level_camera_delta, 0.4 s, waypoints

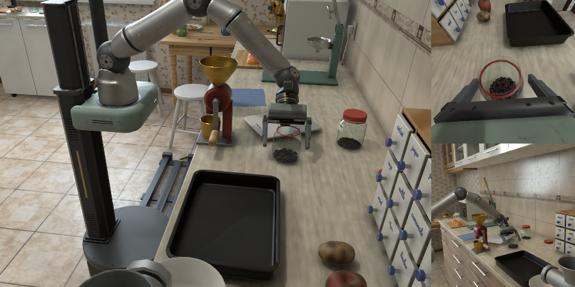R 208 521 926, -9 62 -78, -99 0 11, 110. Base. Camera 574, 0 49 87, 100 -1 0

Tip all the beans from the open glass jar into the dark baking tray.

R500500500500500500428 B500500500
